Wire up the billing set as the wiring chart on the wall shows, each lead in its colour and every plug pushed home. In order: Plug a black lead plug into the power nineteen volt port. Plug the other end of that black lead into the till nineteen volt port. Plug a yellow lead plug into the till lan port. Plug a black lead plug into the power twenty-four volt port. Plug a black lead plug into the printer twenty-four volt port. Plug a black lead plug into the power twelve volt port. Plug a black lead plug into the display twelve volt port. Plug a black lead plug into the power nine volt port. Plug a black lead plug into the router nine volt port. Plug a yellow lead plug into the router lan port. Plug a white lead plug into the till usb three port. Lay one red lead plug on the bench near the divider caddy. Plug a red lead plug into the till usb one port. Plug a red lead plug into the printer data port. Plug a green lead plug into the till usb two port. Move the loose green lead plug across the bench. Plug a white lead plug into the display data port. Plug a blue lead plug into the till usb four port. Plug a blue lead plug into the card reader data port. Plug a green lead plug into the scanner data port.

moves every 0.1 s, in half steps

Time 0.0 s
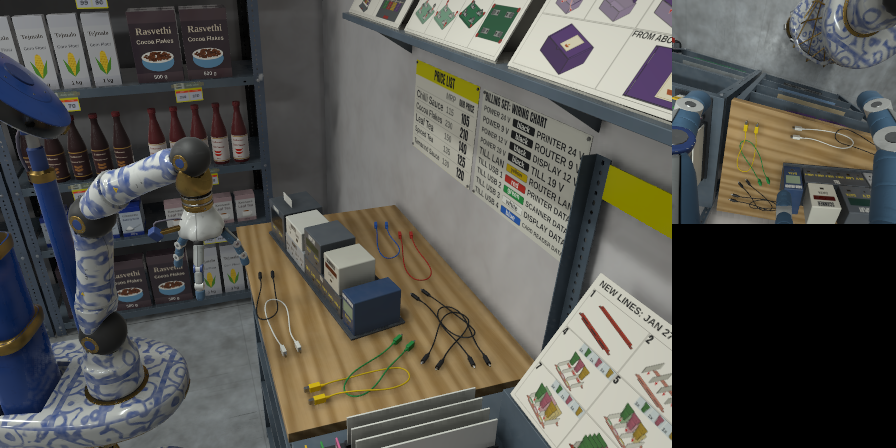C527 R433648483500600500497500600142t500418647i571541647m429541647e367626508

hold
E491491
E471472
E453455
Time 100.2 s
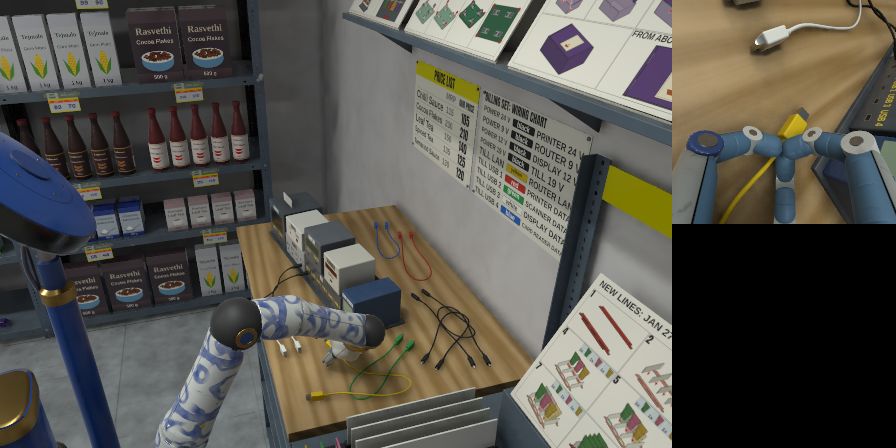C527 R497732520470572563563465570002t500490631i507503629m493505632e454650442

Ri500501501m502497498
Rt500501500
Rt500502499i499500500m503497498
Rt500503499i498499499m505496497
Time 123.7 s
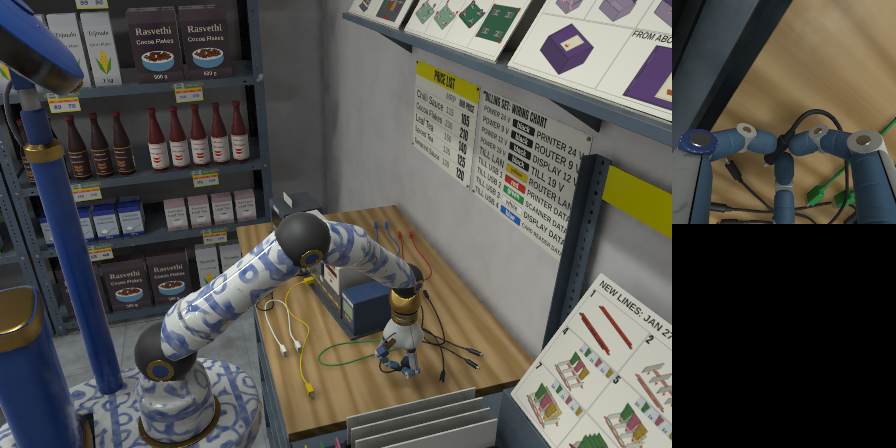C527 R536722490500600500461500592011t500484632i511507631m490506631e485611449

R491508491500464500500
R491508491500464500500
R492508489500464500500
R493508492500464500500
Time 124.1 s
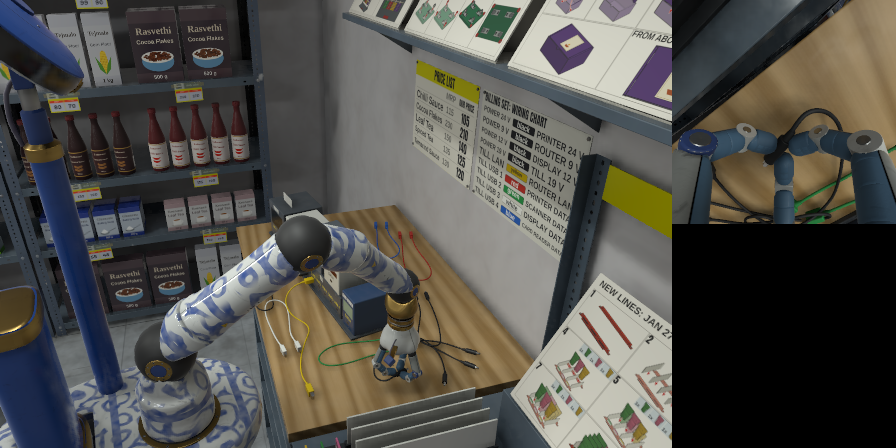C527 R534724488500600500437500577011t500484632i511507631m490506631e485611446

R496510498500468500500
R502516505499472502500
R513524519499482502500
R522528533500490500500
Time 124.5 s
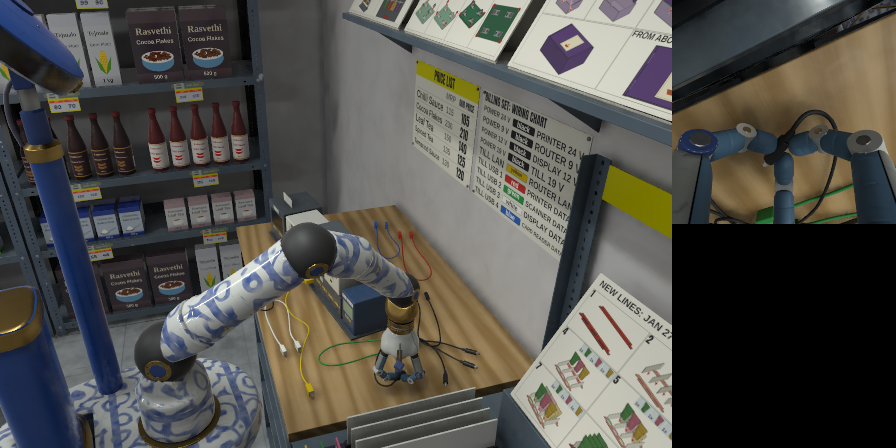C527 R535728489500600499420500560011t500484632i511507631m490506631e488615446

R523526535
R521522530
R518520524
R512514517
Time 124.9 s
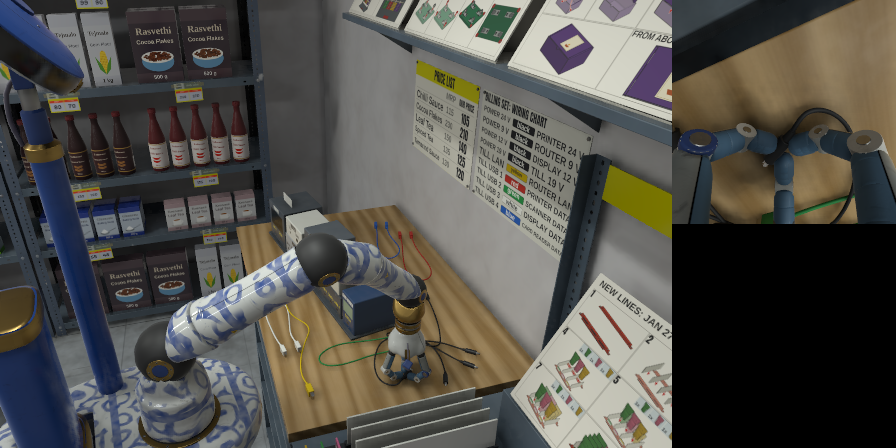C527 R540733496499600499419500558011t500484632i511507631m490506631e493622451

R505506509
R501502503
hold
hold
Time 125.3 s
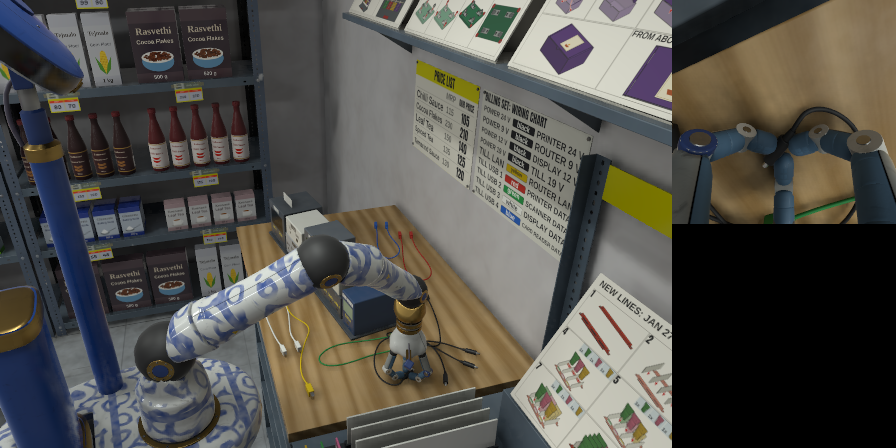C527 R540734497500600500419500559011t500484632i511507631m490506631e493623452

Rt500505497i498496498m500497499
Rt500500501i499500500m501500500
Rt500499500i501500500m499500500
Rt500498500i502500500m498501501
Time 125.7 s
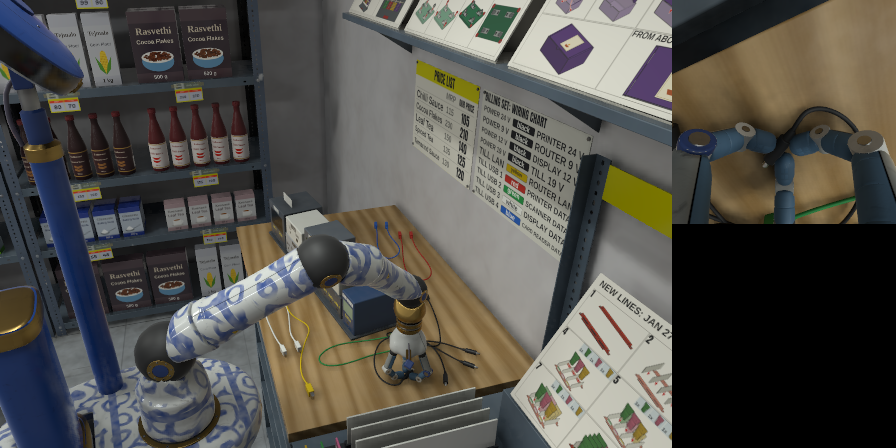C527 R540734497500600500419500559012t500483632i512508632m490506631e493623452

Rt500498499i502500499m497501500
Rt500497499i503501499m496501500
Rt500493501i508504501m492504501
Rt500492501m493504501
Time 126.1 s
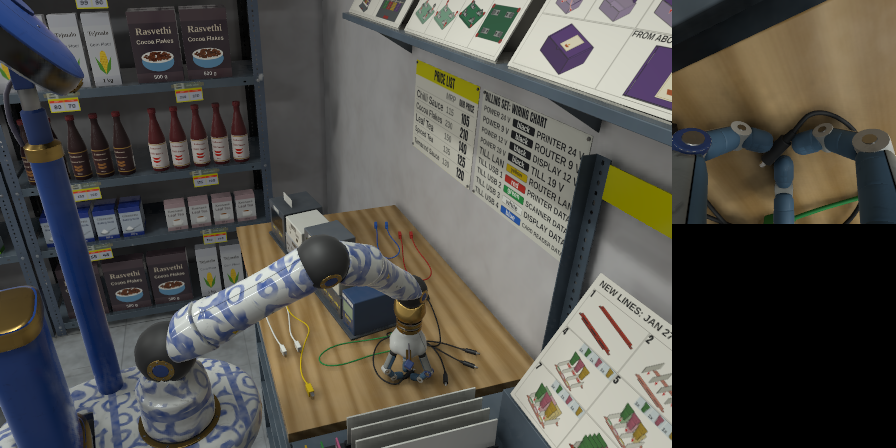C527 R540734497500600500419500558021t500479631i515509631m485508631e493623452

Rt500493501m494504501
Rt500495501
R500498500m497502501
R500494500t500497501m499501501
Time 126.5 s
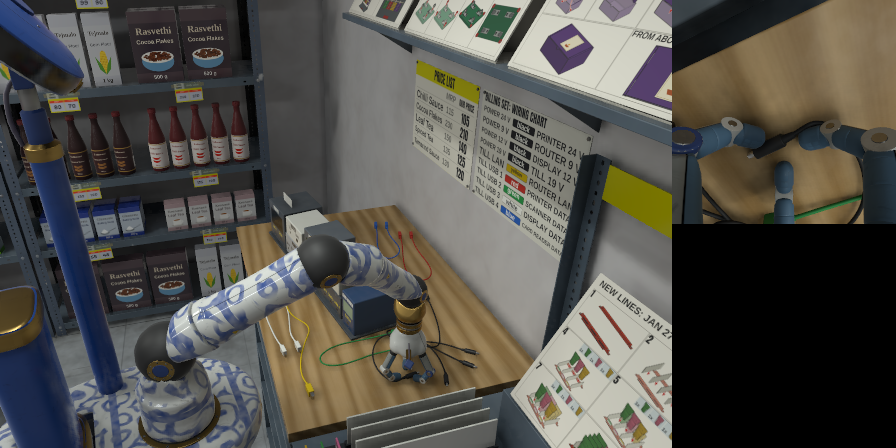C527 R540734497500600500419500558034t500472632i520512632m480512632e493623452

R500488500t500499500
R500478500
R500470500t500501500
R500462500
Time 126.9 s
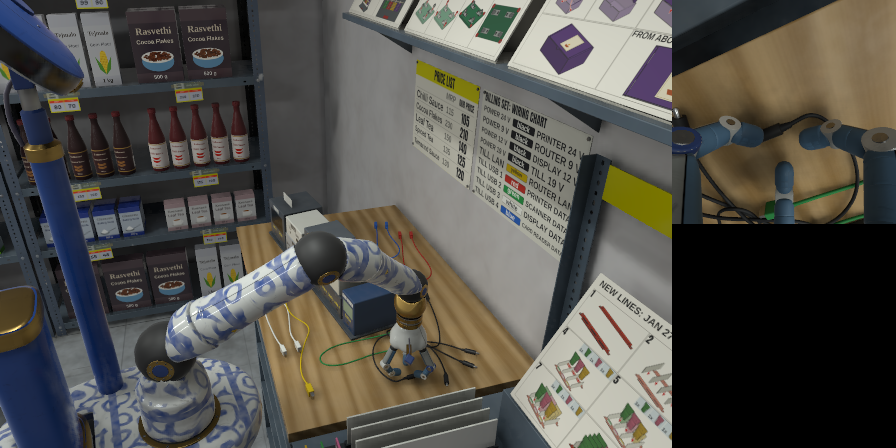C527 R540730497500600500419500558035t500471632i521512632m479512633e492620451

R500466500t500504500
Rt500507498i494496497m507496497
R500496500t500512494i486492491m515491490
Rt500501500i499499500m501499500
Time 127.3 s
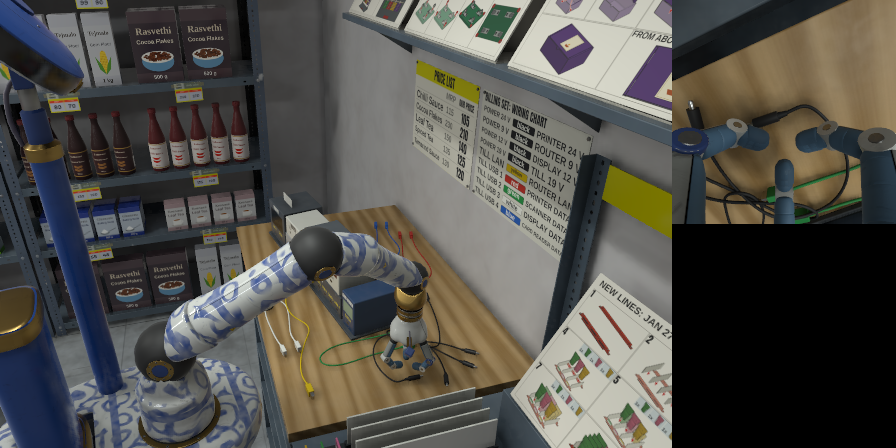C527 R540725497500600500419500559021t500479630i515508629m486509629e490618451

Ri506504503m494503503
hold
hold
hold
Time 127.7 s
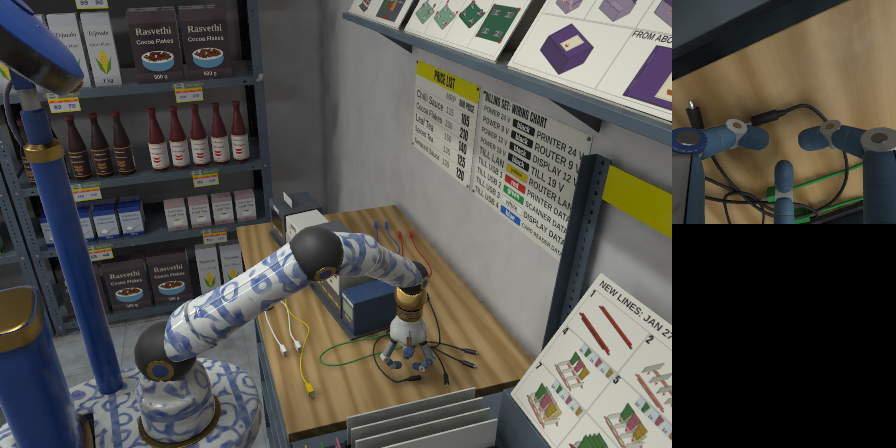C527 R540725497500600500419500558030t500476632i520512632m481511632e490618451

hold
R500458500
R500414500
R498398499
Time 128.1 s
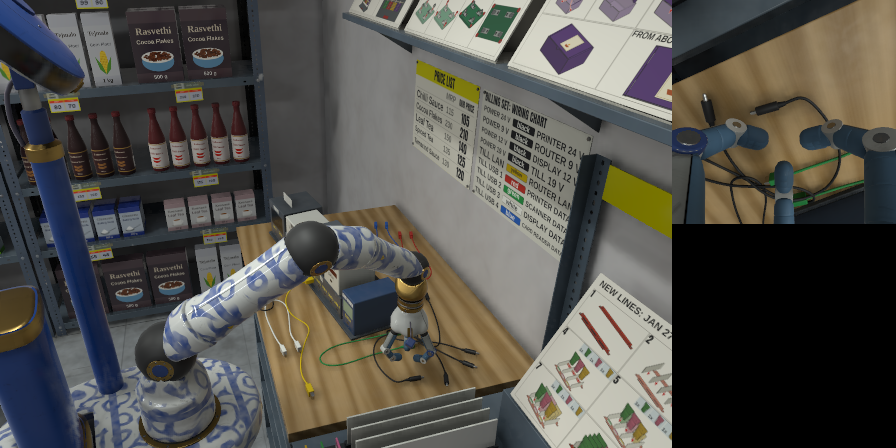C527 R540716497500600500419501559032t500476632i521512632m480512632e487614449

R498400499
R500402500
R500400500
R497400501
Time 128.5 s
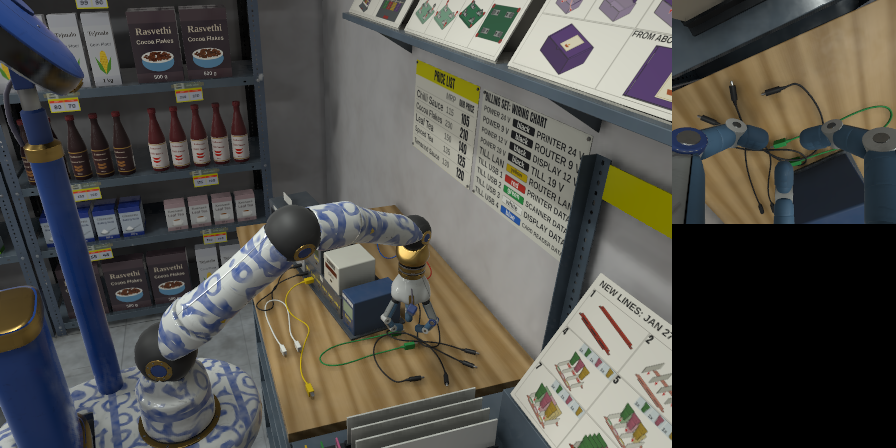C527 R540694497501600500419501559032t500476632i521512632m480512632e481605448

R497400501
R500400500502498501500
R500410500
R500444500499500502500
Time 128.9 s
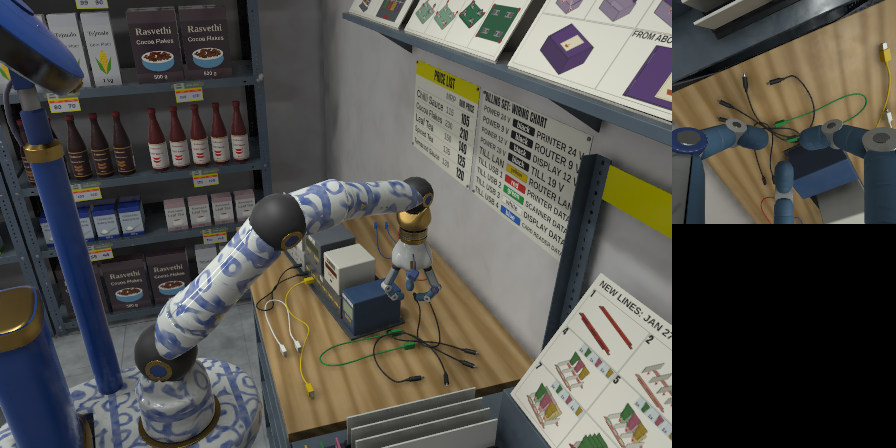C527 R540673497501600501419500558032t500476632i521512632m480512632e475600448

R500482500
hold
hold
B500501500
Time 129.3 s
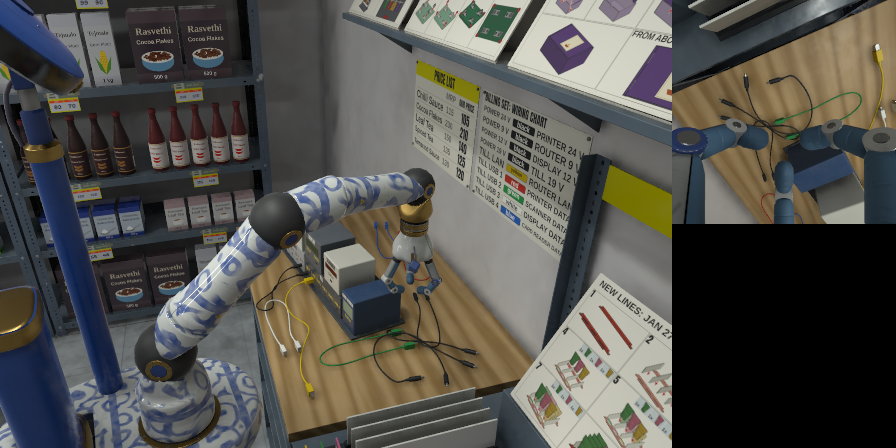C527 R540670497500600500419500558032t500476632i521512632m480512632e475600448

B501505500
B503513500
B505522500
B507530500
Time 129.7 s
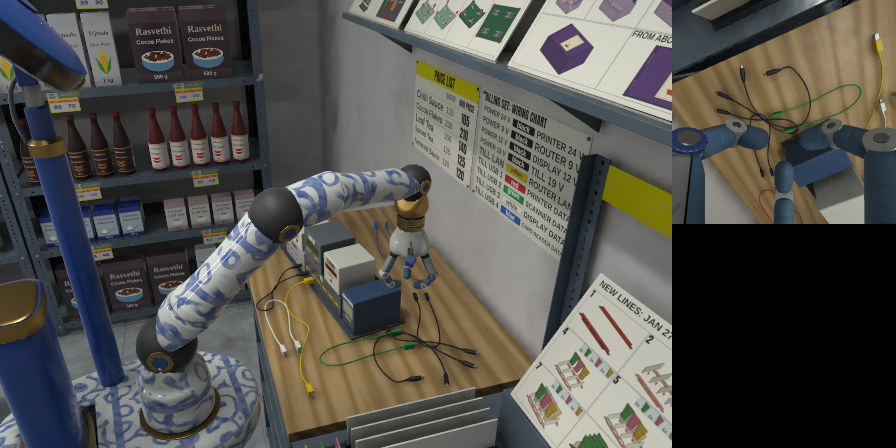C527 R539670504500600500419500558032t500476632i521512632m480512632e474601454

B509538500
B510545499
B511551499
B512555500
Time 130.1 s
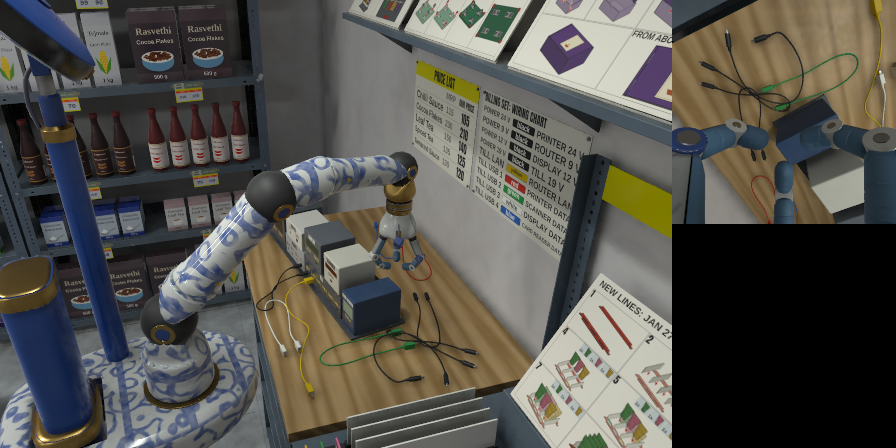C527 R534670524500600500419500558032t500476632i521512632m480512632e470601473

B513560500
B514561500
B514562500
B513560500
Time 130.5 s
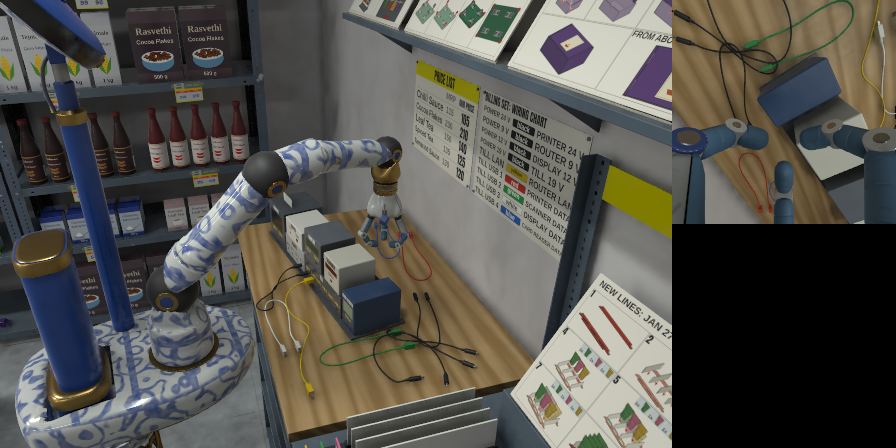C527 R529670552500600500419500558032t500476632i521512632m480512632e464601500

B513557499
B512554499
B510548500
B509541500
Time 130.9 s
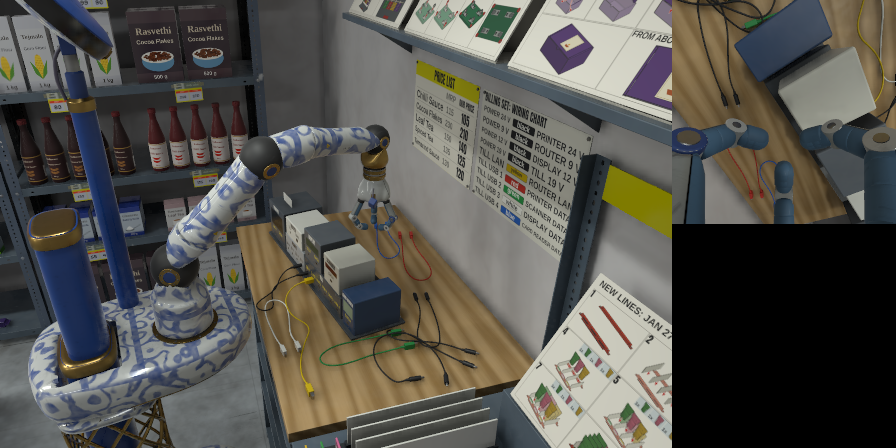C527 R524670574500600500419500558032t500476632i521512632m480512632e459601523

B508534500
B506526500
B504517500
B502508500
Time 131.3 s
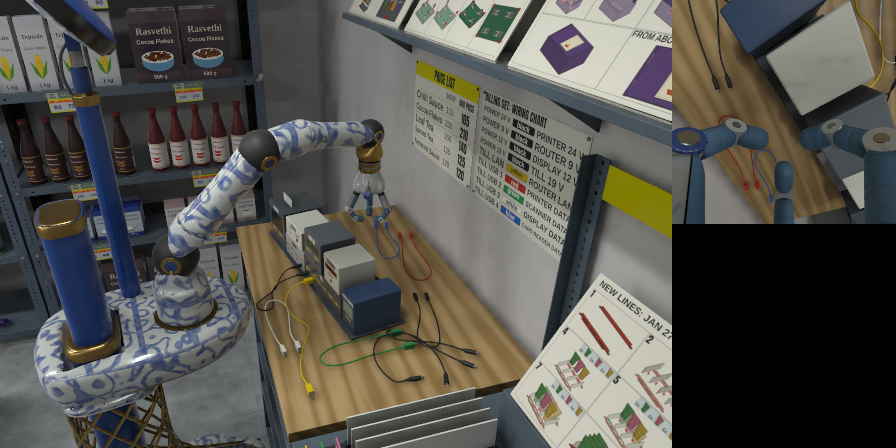C527 R522670584500600500419500558032t500476632i521512632m480512632e457601535

hold
hold
hold
R499500502
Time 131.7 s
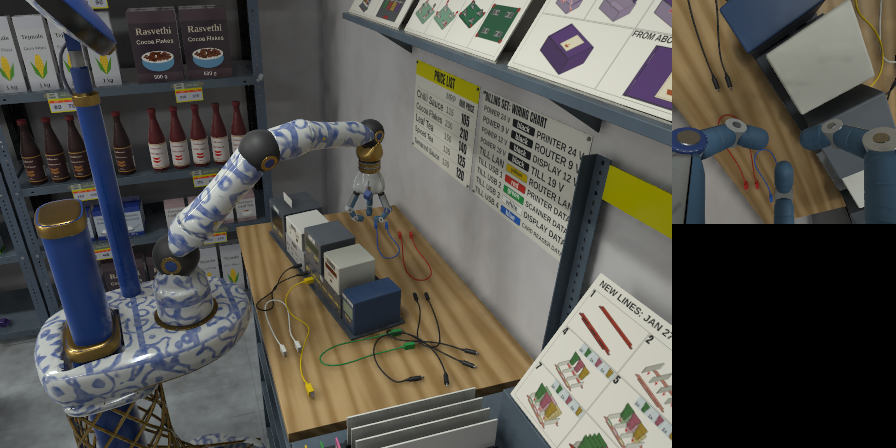C527 R522670584500600500419500558032t500476632i521512632m480512632e457601535

hold
hold
R503508484499516502500t500503500i498499500m502499500
R507516466498532504500t500504499i496497498m505497498
R508520460498538504500t500502500i499499500m501499500
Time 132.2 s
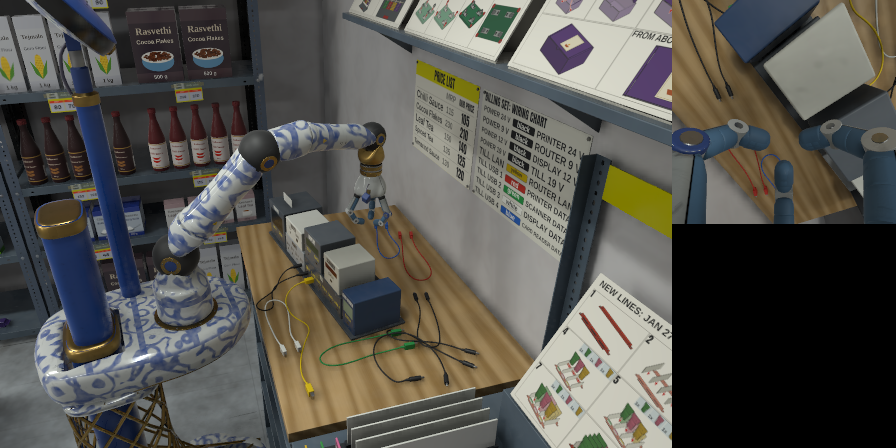C527 R523672580499600499426500568028t500478632i519511632m482511632e457601534

R508520460498538504500t500503499i496498498m504498498
R510518460500536504500t500507496i491495495m509495494
R509518462501536503500t500501500i499499500m502499500
R507520461501538503500t500497502i503502503m496502503
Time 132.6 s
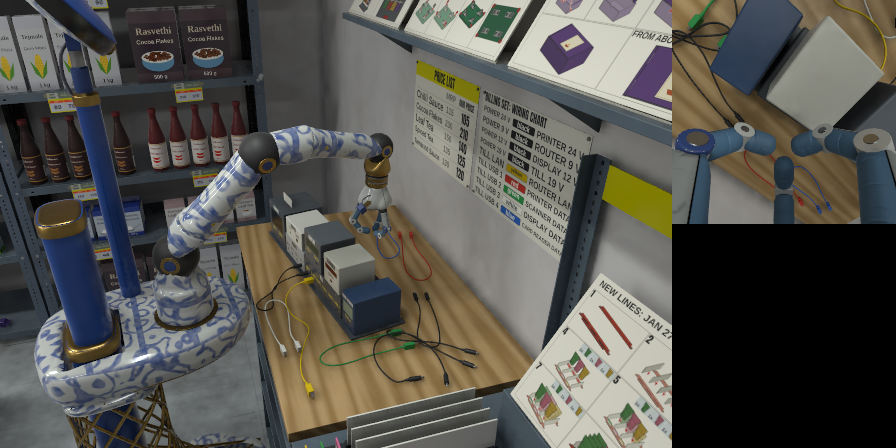C527 R524677572496600500449498586015t500483630i513508629m488507628e457601532

R508518460500536504500i505503504
R510518460500536504500
R510520460500538504500
R507520461500538504500
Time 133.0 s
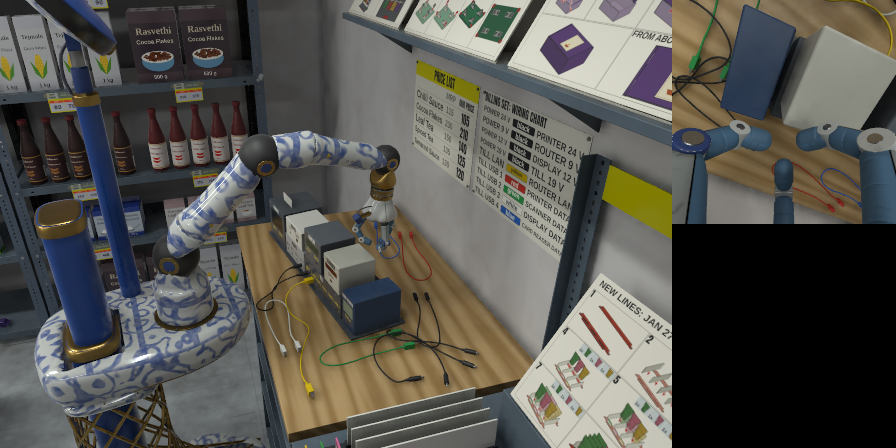C527 R526680564493600502472496596026t500479632i518510632m482510633e458601529

R507518461501536503500
R508518460501536503500
R508518460501538503500
R507520461503538503500
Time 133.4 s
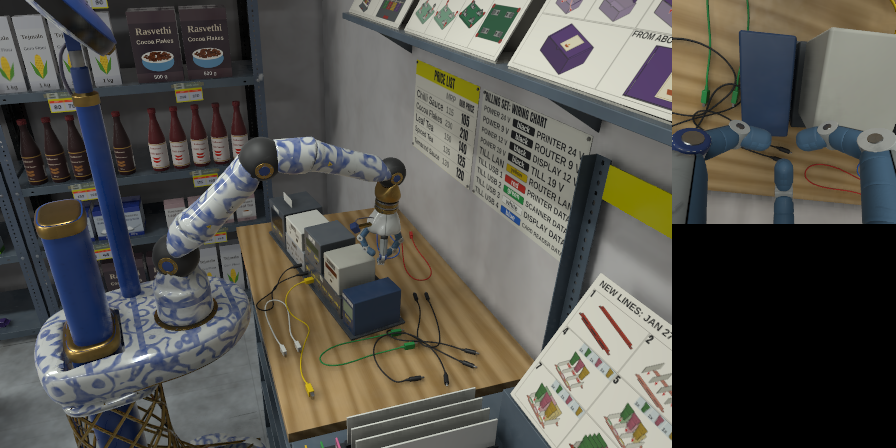C527 R528685554491599505504495600026t500479633i518510632m482510633e459602525

R508520460503536503500
R510520460503536503500
R508518460501538503500
R507518461502536501500
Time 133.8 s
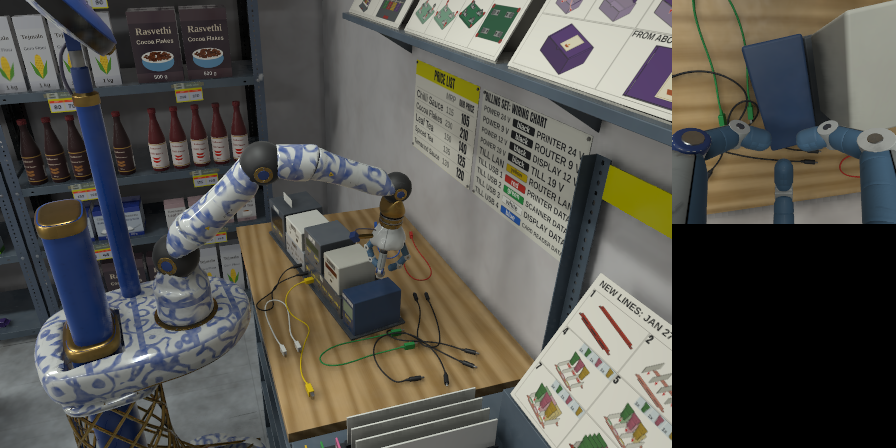C527 R529690545491599510533494594026t500479633i518510632m482510633e459603522

R508518460504536502500
R508520460504538502500
R508520460504538502500
R507520461504536502500
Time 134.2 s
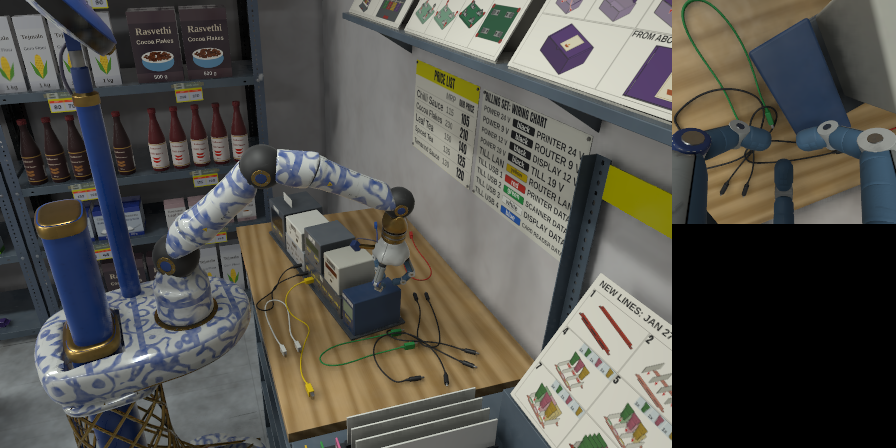C527 R531694538493599514555492583026t500479633i518510632m482510633e460604518

R508520460504536502500
R508518460504538502500
R507518461503538499500
R507520461503538499500
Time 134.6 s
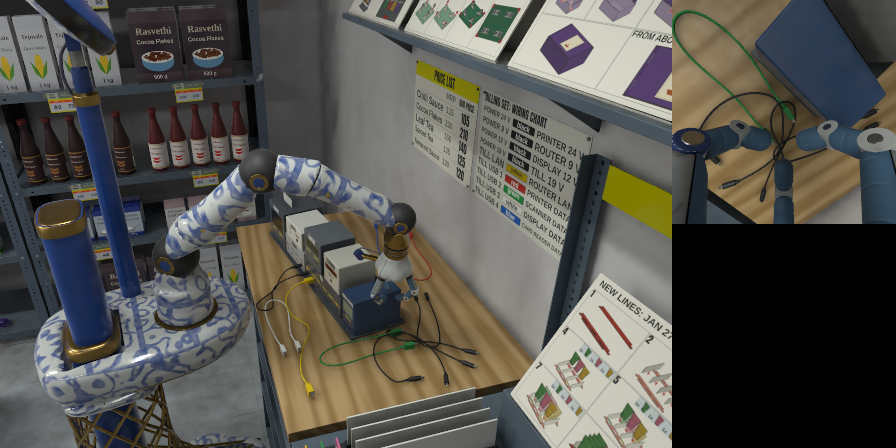C527 R533699528497598519579491561026t500479633i518510632m482510633e460605515

R507518461504536500500
R508518460504536500500
R508520460503536499500
R505520460503538499500
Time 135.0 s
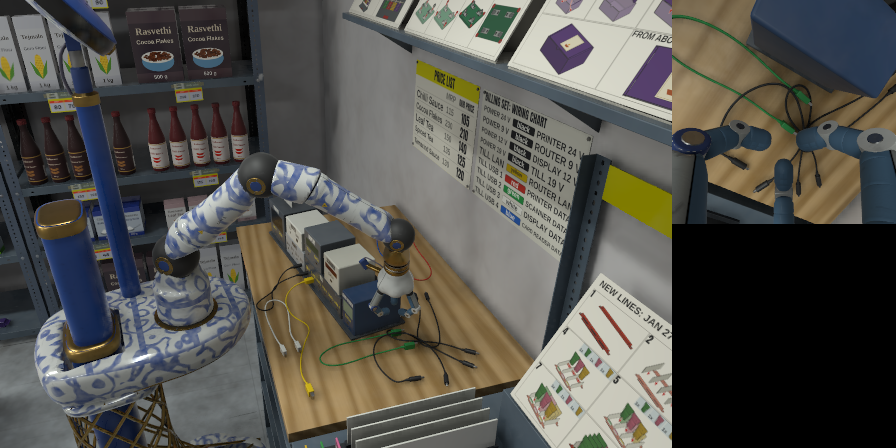C527 R535703519503598522593489536026t500479633i518510632m482510633e460606511

R505520460505538498500
R508518460503538497500
R508518460503536499500
R506520463503536499500
